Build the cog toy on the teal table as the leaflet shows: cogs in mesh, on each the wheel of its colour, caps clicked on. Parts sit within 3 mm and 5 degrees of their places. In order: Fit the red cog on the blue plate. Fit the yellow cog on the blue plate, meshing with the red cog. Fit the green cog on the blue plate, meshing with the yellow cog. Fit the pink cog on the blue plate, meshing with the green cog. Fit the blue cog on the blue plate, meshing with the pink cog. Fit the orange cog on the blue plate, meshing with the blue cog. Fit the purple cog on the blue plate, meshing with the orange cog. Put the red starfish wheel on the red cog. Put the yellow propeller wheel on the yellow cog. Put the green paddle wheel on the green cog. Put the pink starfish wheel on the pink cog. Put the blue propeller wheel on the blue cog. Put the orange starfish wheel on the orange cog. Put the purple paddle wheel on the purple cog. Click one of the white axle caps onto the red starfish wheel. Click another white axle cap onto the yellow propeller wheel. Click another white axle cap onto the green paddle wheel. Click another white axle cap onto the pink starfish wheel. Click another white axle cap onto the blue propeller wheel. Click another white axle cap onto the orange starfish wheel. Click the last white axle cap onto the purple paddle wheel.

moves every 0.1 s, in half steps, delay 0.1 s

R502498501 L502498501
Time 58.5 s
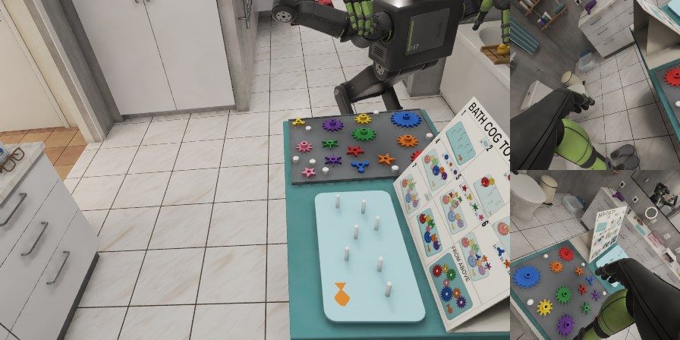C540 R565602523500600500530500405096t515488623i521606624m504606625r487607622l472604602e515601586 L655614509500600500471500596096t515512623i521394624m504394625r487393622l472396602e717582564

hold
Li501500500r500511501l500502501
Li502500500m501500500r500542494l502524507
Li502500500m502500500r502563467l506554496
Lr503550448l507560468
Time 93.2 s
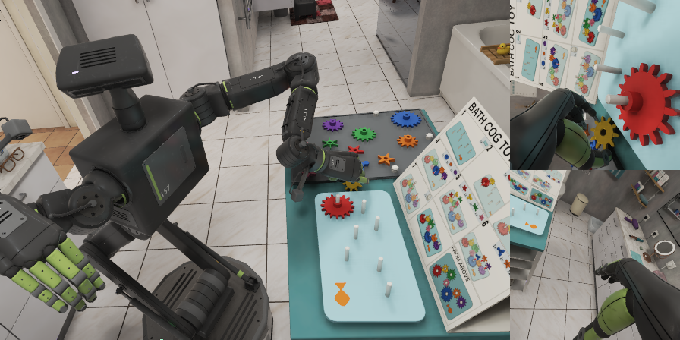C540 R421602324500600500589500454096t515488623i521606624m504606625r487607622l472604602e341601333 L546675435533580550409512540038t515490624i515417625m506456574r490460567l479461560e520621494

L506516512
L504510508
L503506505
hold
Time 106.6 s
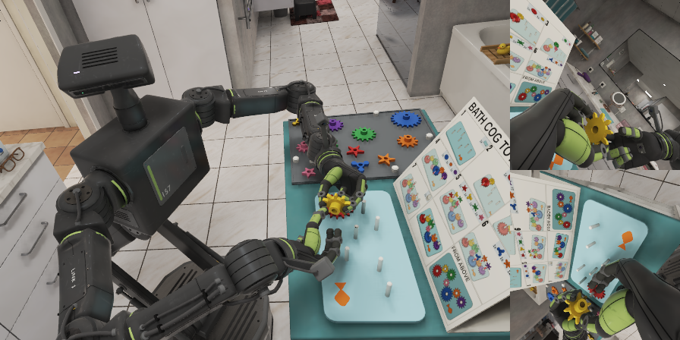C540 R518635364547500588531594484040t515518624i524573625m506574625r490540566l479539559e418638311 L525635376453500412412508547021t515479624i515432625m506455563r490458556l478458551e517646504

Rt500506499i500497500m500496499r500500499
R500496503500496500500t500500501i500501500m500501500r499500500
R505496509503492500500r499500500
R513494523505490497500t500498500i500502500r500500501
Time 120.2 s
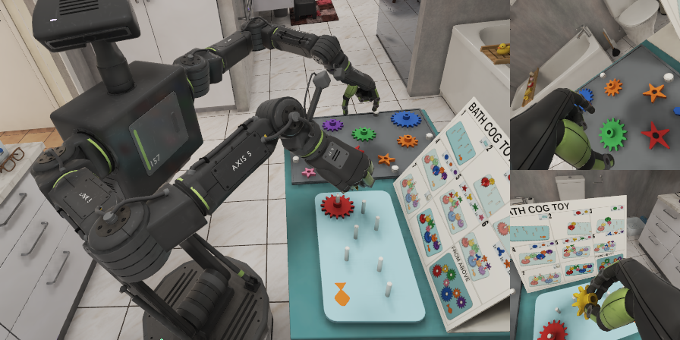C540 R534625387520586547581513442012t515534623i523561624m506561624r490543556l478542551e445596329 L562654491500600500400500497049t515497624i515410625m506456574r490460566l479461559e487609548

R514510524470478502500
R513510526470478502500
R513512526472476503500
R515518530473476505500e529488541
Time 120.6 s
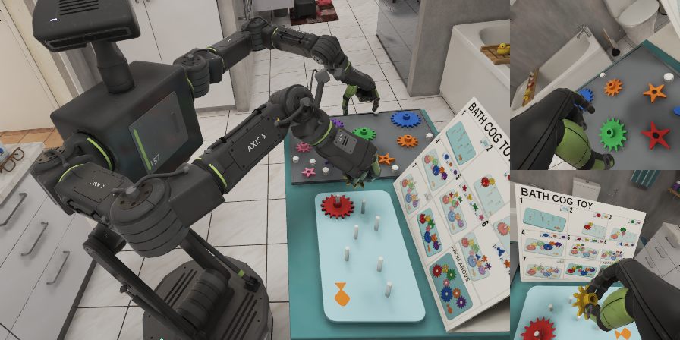C540 R537628392512595529589502455012t515534623i523561624m506561624r490543556l478542551e451593336 L562654491500600500400500497049t515497624i515410625m506456574r490460566l479461559e487609548

R516526531473476505500
R522544540476478504500
R527568547478482505500
R530582549481484505500
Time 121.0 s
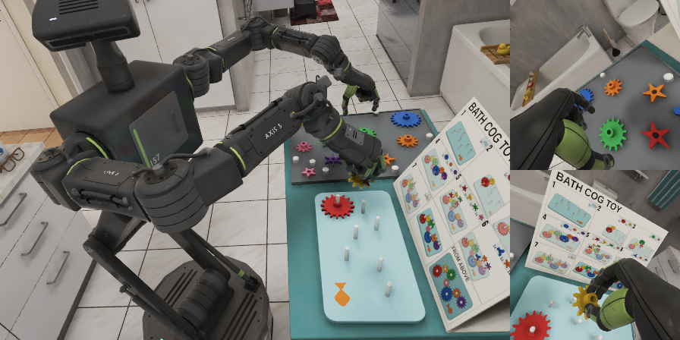C540 R541637399505599512596499471012t515534623i523561624m506561624r490543556l478542551e457592346 L562654491500600500400500497049t515497624i515410625m506456574r490460566l479461559e487609548

R529584551483484505500e537556563
R523576541489488504500
R515564530493492502500
R506546515496496499500
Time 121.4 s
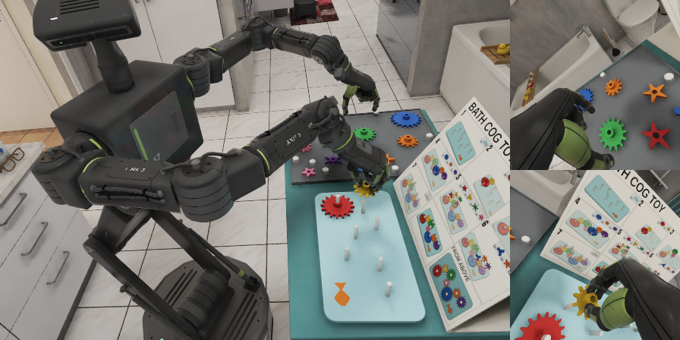C540 R548654409500600501598500481012t515534623i523561624m506561624r490543556l478542551e465602359 L562654491500600500400500497049t515497624i515410625m506456574r490460566l479461559e487609548

R499530504e507528513
R497514500e502522504
hold
hold
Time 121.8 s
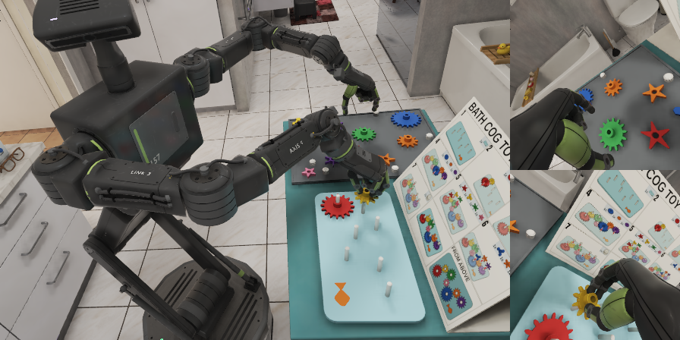C540 R548660410500600500598500482012t515534623i523561624m506561624r490543556l478542551e466608362 L562654491500600500400500497049t515497624i515410625m506456574r490460566l479461559e487609548

hold
R497498498
hold
R497498495
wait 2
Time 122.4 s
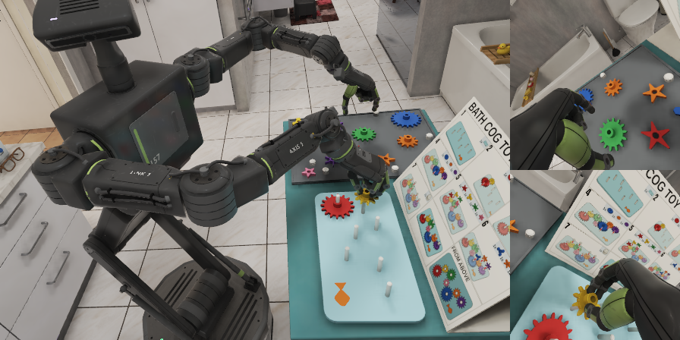C540 R548660410500600500598500482012t515534623i523561624m506561624r490543556l478542551e466608362 L562654491500600500400500497049t515497624i515410625m506456574r490460566l479461559e487609548

hold
R493504499500506500500
R490510500500512500500
R492514501
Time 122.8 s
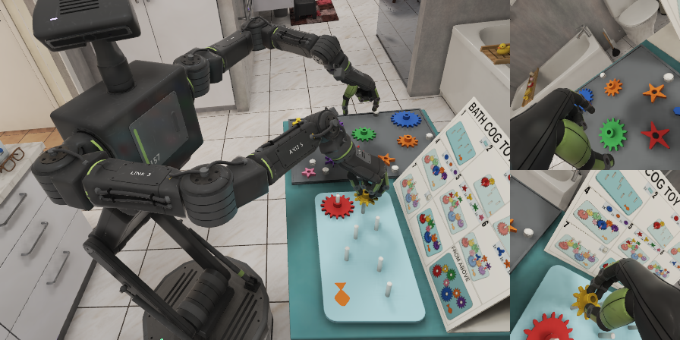C540 R548661410500600500598500479012t515534623i523561624m506561624r490543556l478542551e466608362 L562654491500600500400500497049t515497624i515410625m506456574r490460566l479461559e487609548

R494514501499504502500e501520508
R497514500e499526507
R497518500500500500500
R497524500
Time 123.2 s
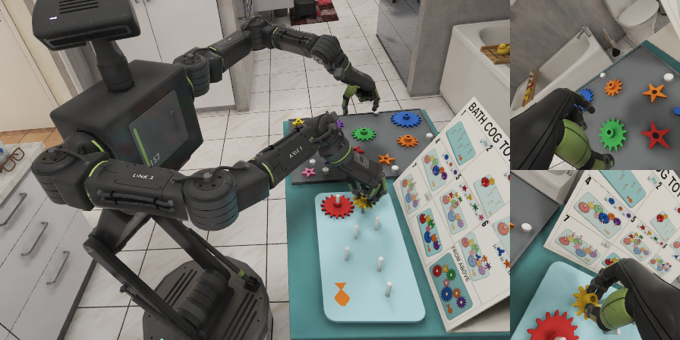C540 R547665410499600499597500476012t515534623i523561624m506561624r490543556l478542551e467612363 L562654491500600500400500497049t515497624i515410625m506456574r490460566l479461559e487609548

R497528500
R497528500
R497524500
R496518499
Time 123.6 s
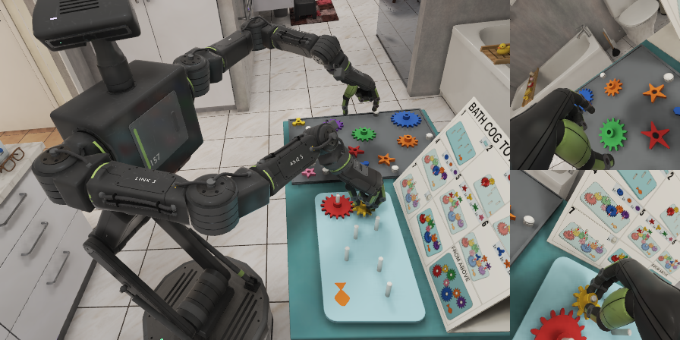C540 R547671410499600499597500476012t515534623i523561624m506561624r490543556l478542551e466616363 L562654491500600500400500497049t515497624i515410625m506456574r490460566l479461559e487609548

R496512499
R497508498
R498506499
hold
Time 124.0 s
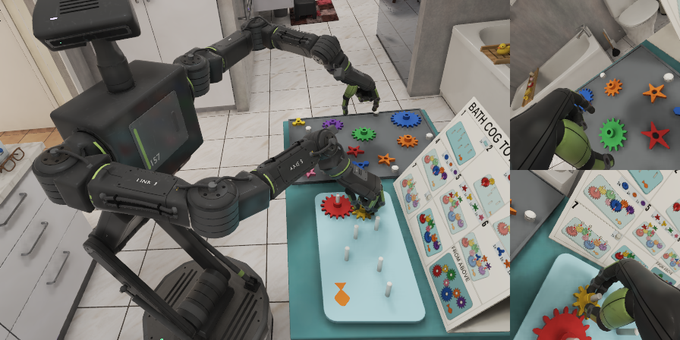C540 R547674410500600500597500476012t515534623i523561624m506561624r490543556l478542551e466618363 L562654491500600500400500497049t515497624i515410625m506456574r490460566l479461559e487609548

R496500499
R496500499
hold
Rt502518494i498488496m500492497
Rt501506498i499496499m500497499
R497498500t500499500i500501500m500501500
Rt500497500i500503500m500503500
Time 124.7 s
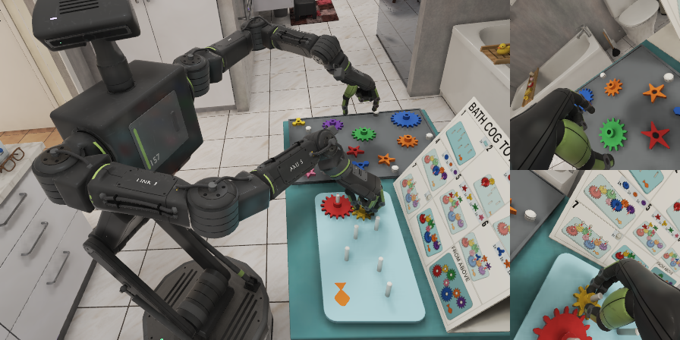C540 R547675410500600499597500476012t515534623i524562625m506561624r490543556l478542551e466618364 L562654491500600500400500497049t515497624i515410625m506456574r490460566l479461559e487609548

R498496499t500495500i500505500m500505500
R497488498t500484500i500515500m500516500r500499502l501498503
R492478497t500485501m501514501r500498506l500499503
R483466486500502500500t500490501i500508501m501508501r500499504l500498505
